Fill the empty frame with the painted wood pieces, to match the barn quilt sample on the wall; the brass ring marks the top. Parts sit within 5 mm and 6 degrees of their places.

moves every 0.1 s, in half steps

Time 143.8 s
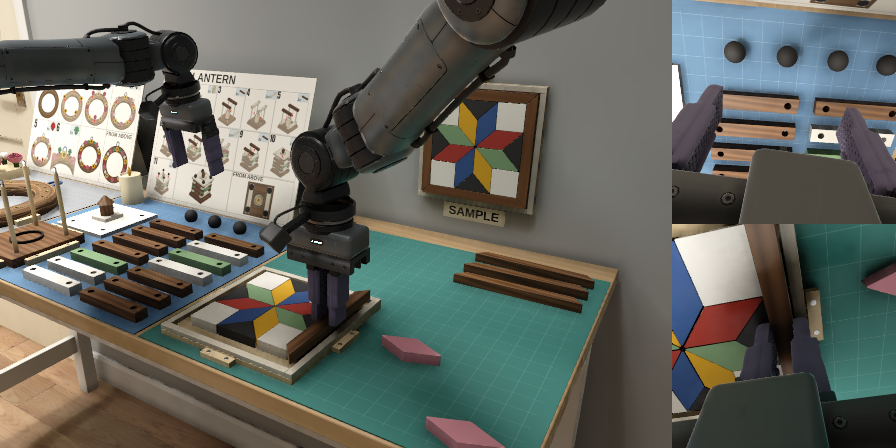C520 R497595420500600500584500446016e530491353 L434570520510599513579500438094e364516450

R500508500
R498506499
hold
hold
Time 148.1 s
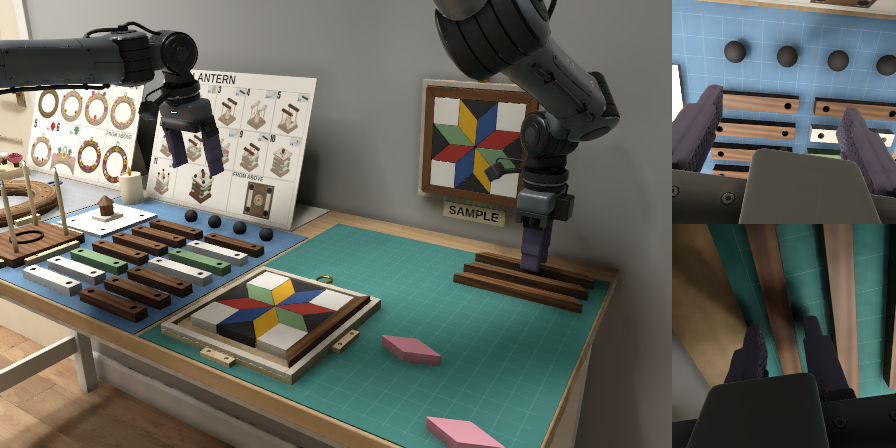C520 R581599470500600500442500418032e540502411 L434570520510599513579500438094e364516451

R500502500
hold
hold
R500500500500500500476
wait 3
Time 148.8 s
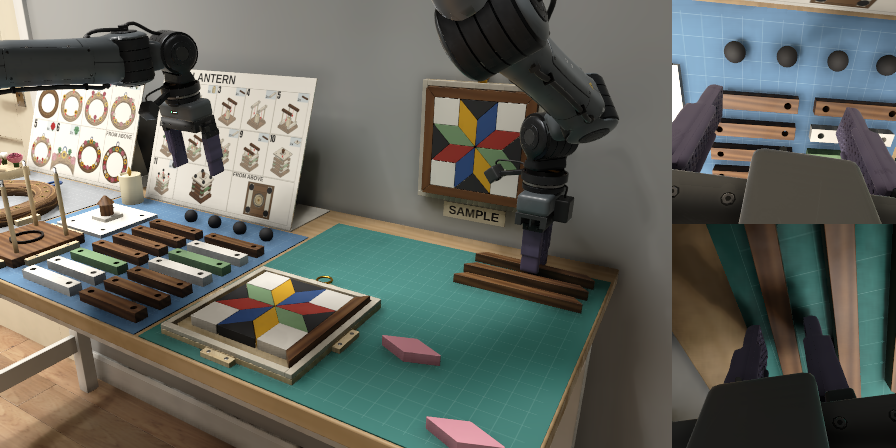C520 R581599470500600500442500418032e540502410 L434570520510599513579500438094e364516450

hold
hold
hold
hold
R500498500500500500492
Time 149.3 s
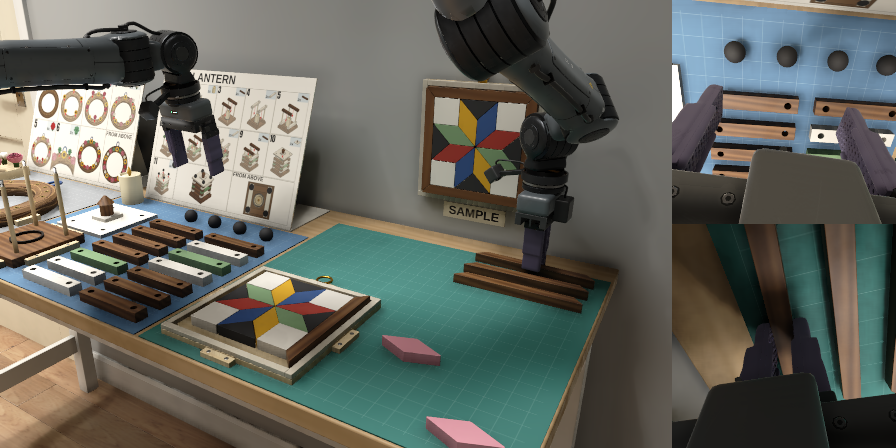C520 R581599470500600500442500418016e540502410 L434570520510599513579500438094e364516450

R500490500
R501482498
R500474500
R496468499500496500500
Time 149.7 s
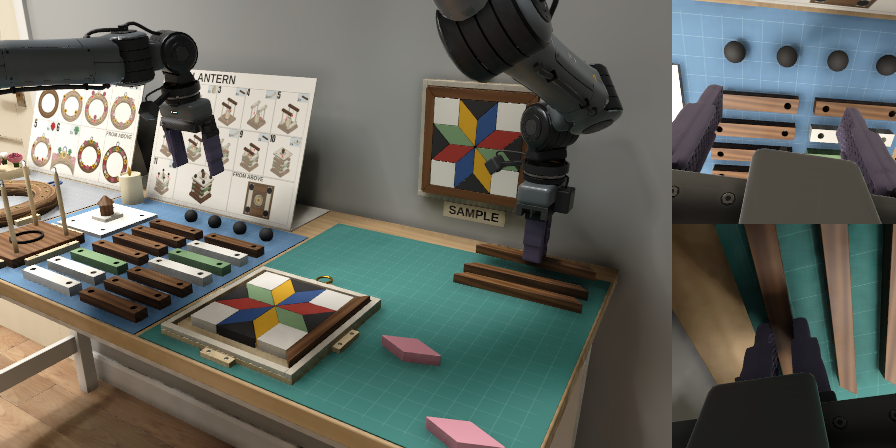C520 R581594470500600500443500418016e540502409 L434570520510599513579500438094e364516450

R481468496500480500500
R464472492499464502500
R446480489499446502500
R433486487500430500500
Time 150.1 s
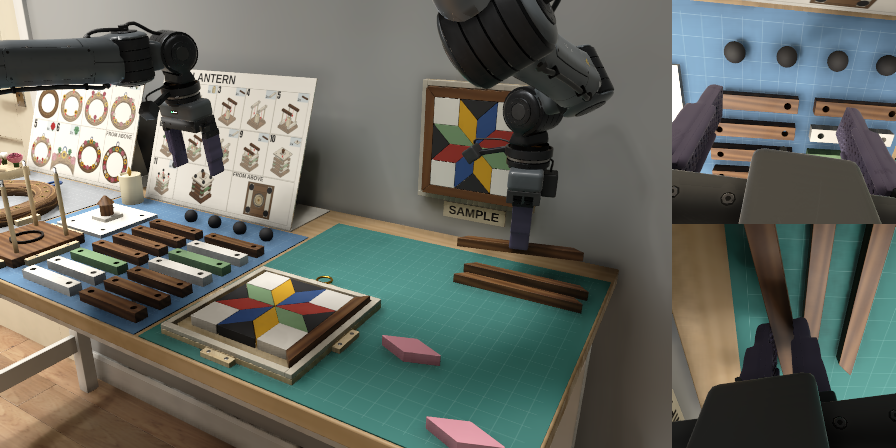C520 R572589468501600500473500404016e540503403 L434570521510599513579500438094e364516450

R423490484499424502500
R422490486499424502500
R424492486500422503500
R424494483500422503500
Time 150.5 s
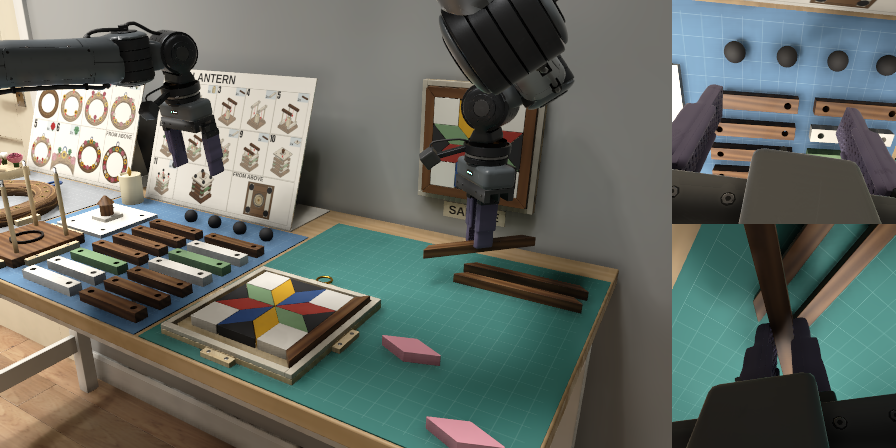C520 R554587464500600500533500406016e539503394 L434571520510599513579500438094e364516450

R424494486500422500500
R423494487500422500500
R423496484500424500500
R424500483499424502500
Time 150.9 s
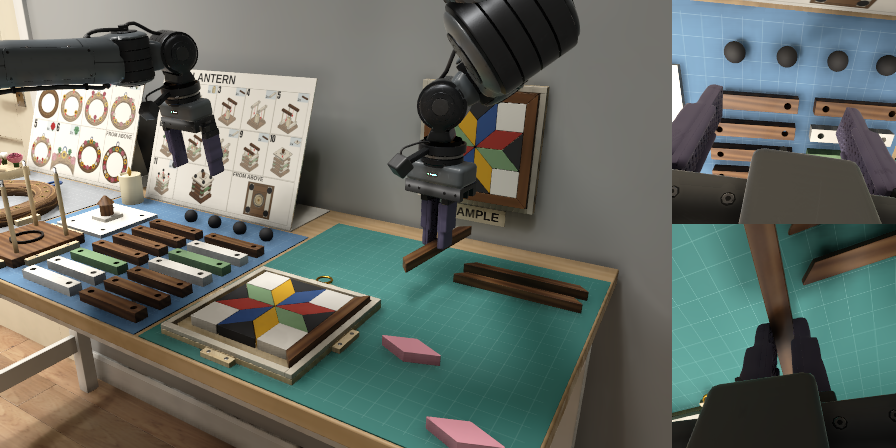C520 R537586461500600500581500441016e539502388 L434571520510599513579500438094e364516450

R424502486499422502500
R423502487500422500500
R423504484500424500500
R423506484500422500500
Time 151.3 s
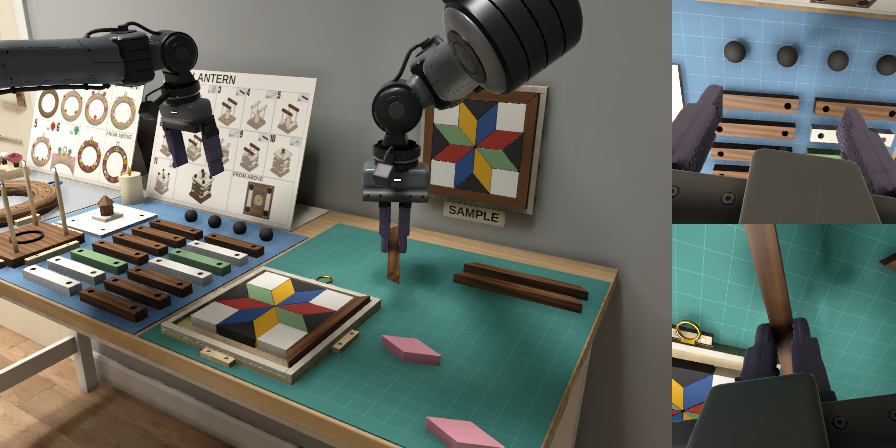C520 R520586457500600500600500498016e538502387 L434571520510599513579500438094e364516451

R424508486500422500500
R424510486499424502500
R424510486499424502500
R424510486502424501500
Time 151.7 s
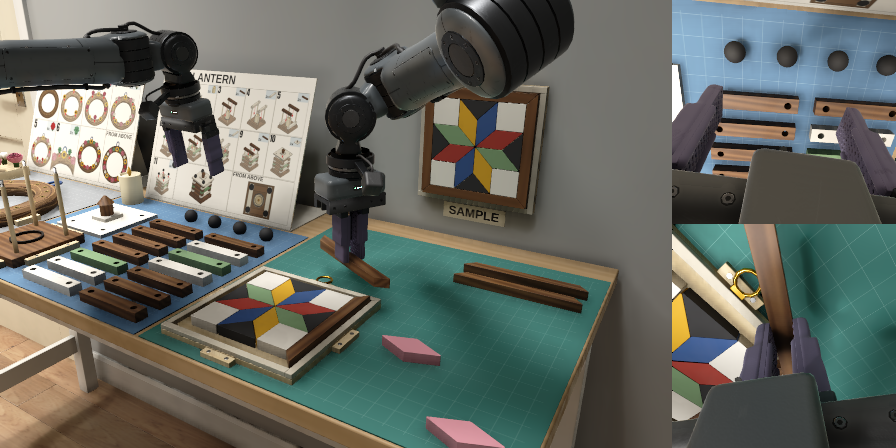C520 R503589454500600500584500555016e537503388 L434570520510599513579500438094e364516451

R429512486502428501500
R440510487500438500500
R460506494500458500500
R480504498500478500500
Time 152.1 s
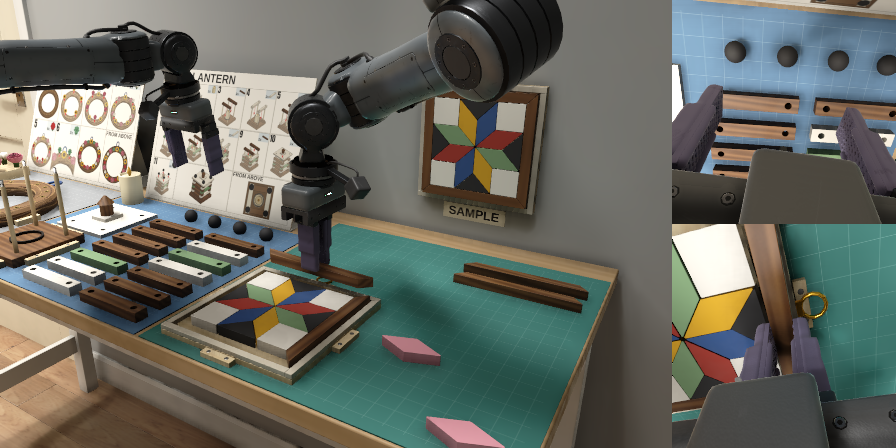C520 R491591452500600500555500583016e536505391 L434570520510599513579500438094e364516451

R492502497
R498500499500498500500
hold
hold
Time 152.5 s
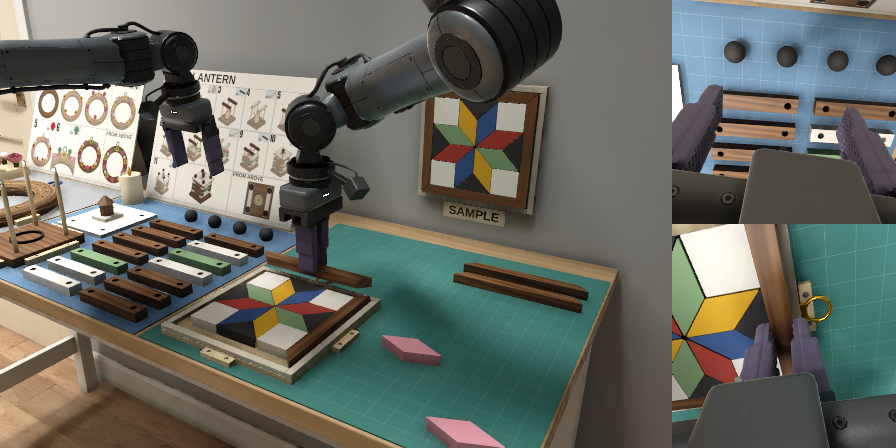C520 R491591452500600500553500584016e536505392 L434570520510599513579500438094e364516451

R500506500
R500514500
R500516500
R500516500
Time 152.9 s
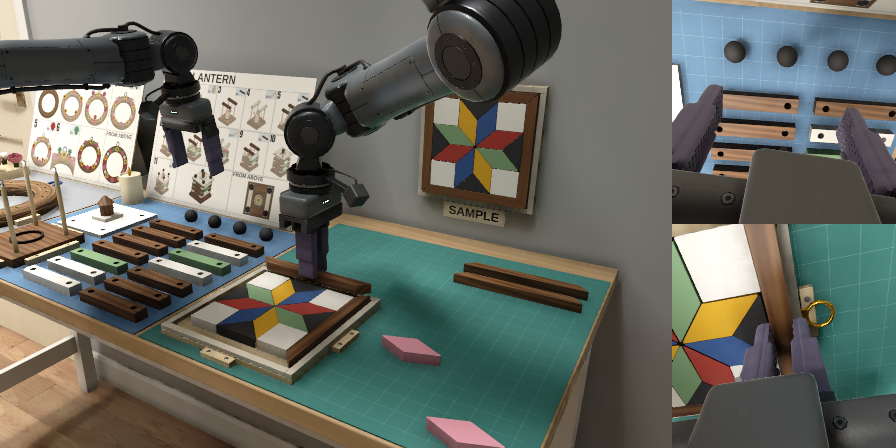C520 R491594452500600500554500584016e536505392 L434570520510599513579500438094e364516450

R498510499
R498504496
R499502494
R498502496
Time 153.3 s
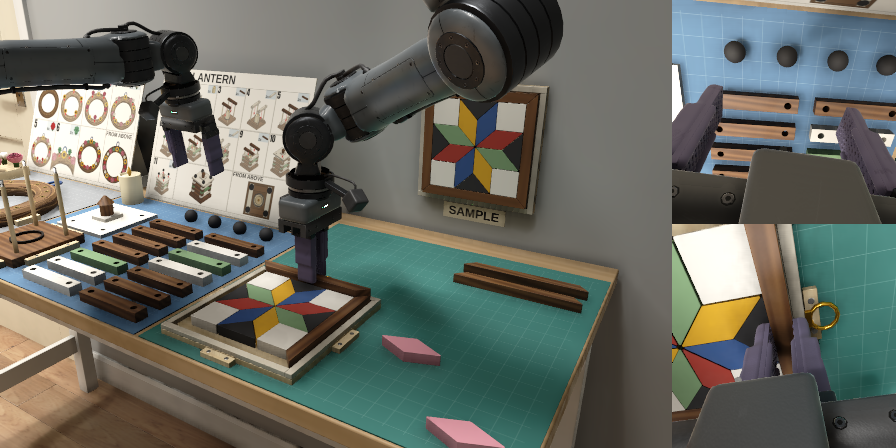C520 R491595451500600500554500584016e536505391 L434571520510599513579500438094e364516450

hold
R498502499
R500506500
R500508500
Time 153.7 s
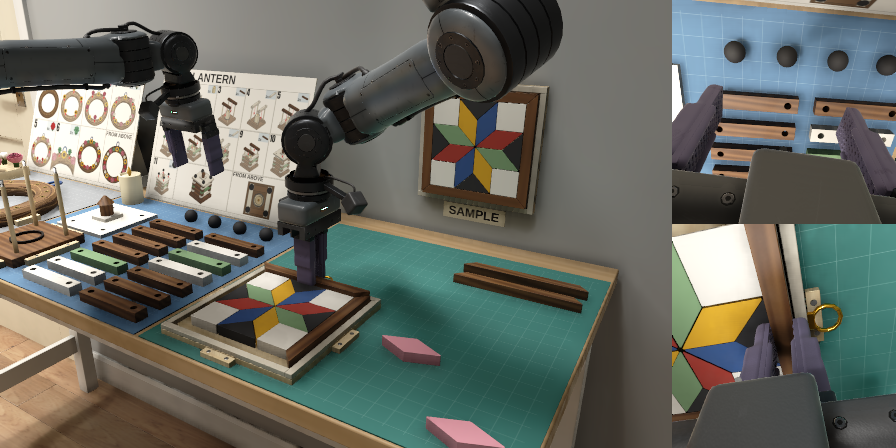C520 R490596451500600500554500584016e536505391 L434571520510599513579500438094e364516450

hold
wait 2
R500500500500500500510
R500500500500500500508
hold
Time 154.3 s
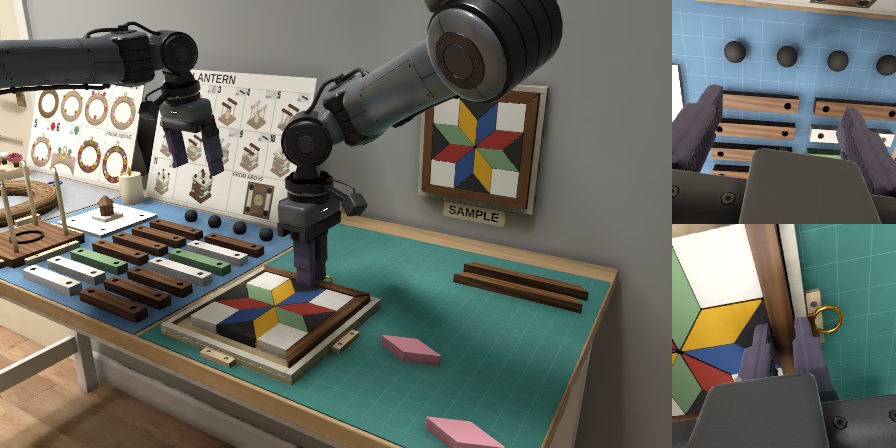C520 R490596451500600500554500584025e536505391 L434570520510599513579500438094e364516450

hold
hold
hold
R500496500
R502486501
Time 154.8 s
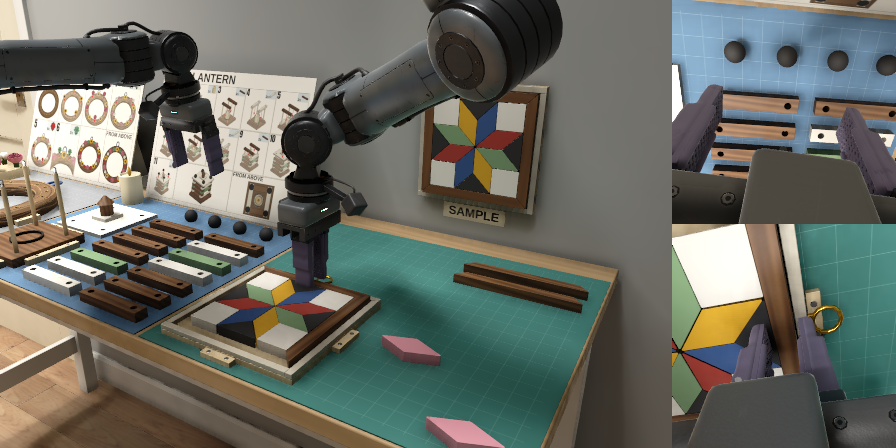C520 R490596451500600500554500584024e536505391 L434571520510599513579500438094e364516450

R507474500
R516466502
R541460505500500500524
R576460507
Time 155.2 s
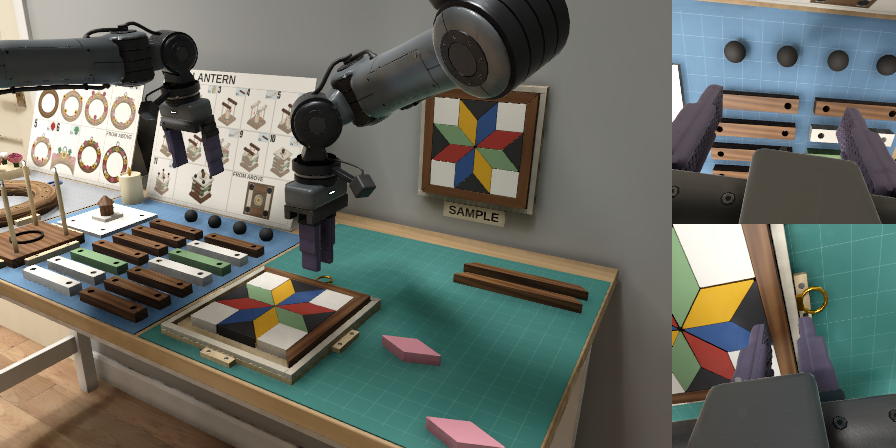C520 R495588452500600500554500584024e538503390 L434570520510599513579500438094e364516450

R603466510
R617476512
R623486514
R626492513
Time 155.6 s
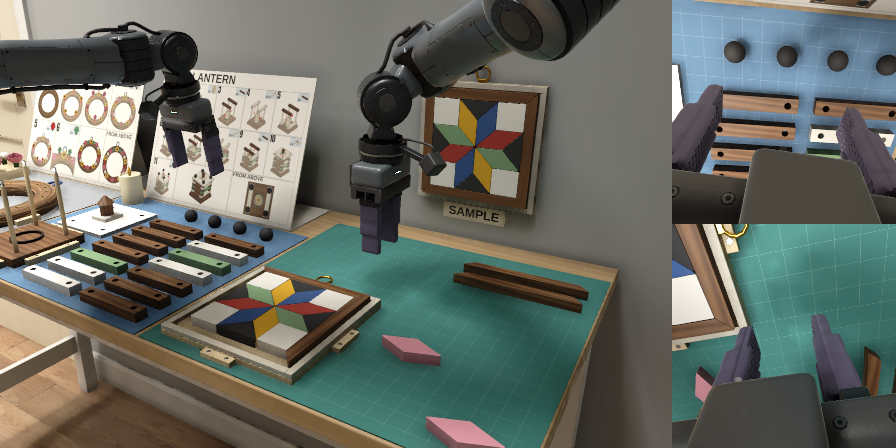C520 R520583454500600500554500584048e548494388 L434571520510599513579500438094e364516450

R626496513
R626502513
R624508515
R624512512
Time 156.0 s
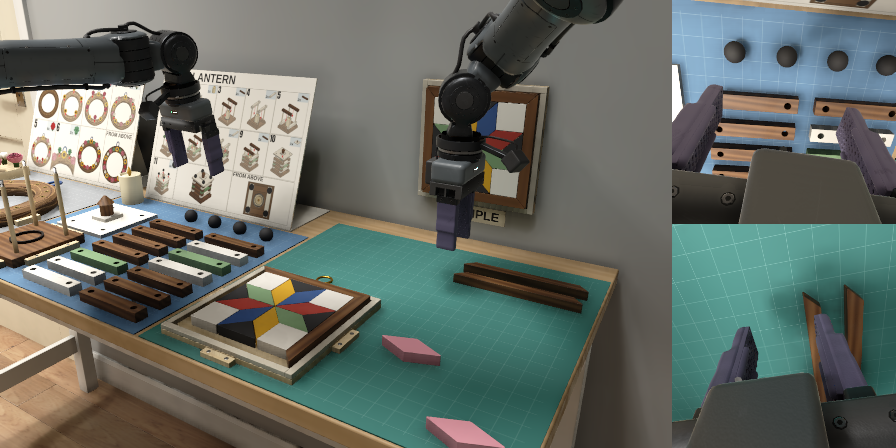C520 R548583457500600500554500584048e555487389 L434570520510599513579500438094e364516450

R618516513
R610518512
R583514510
R548508505
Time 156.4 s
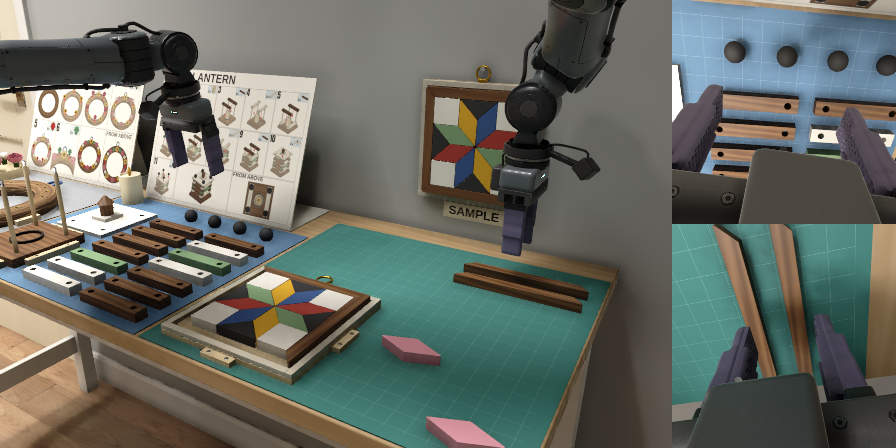C520 R572587460499600500554500584048e557485395 L434570520510599513579500438094e364516451

R522504501
hold
hold
R500500500
hold
